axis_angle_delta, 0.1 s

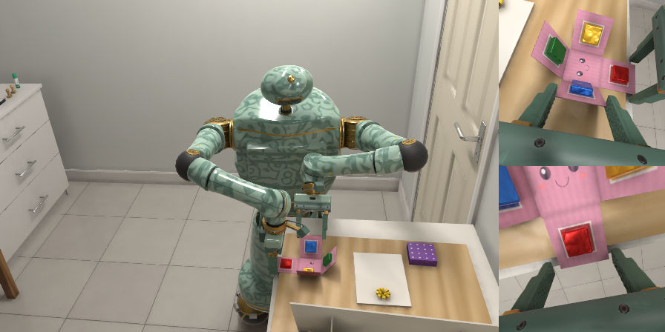R 577 -20 24, 0 0 -100, 100 -8 0, 76. L 508 83 67, 71 -4 -71, -7 -100 -1, 64. Base. Camera 1632 53 1005, -85 -11 -52, -9 99 -5

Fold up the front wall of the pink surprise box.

right position: 0.2 0.0 -0.6; rotation: -0.04 0.01 1.00 0.4
left position: 0.0 0.0 -0.1; rotation: 0.67 0.73 0.09 0.2; gripper: 6.0
base: 0.0 0.0 0.0
